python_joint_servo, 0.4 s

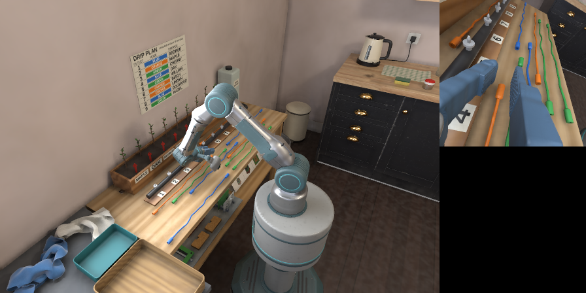R joints 6 42 112 -67 71 -33, 453 -265 56, -30 -84 -45, -95 28 11, 24. Torso joints 92. Base. Camera 92 916 1001, 21 -77 -60, -97 -25 -1
arm.servo_j([0.111, 0.741, 1.962, -1.164, 1.246, -0.572])
arm.gripper.move(0.024)
torso.move(0.092)
base.move(0.000, 0.000, 0.000)

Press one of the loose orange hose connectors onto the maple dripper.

arm.servo_j([0.110, 0.750, 1.967, -1.174, 1.239, -0.561])
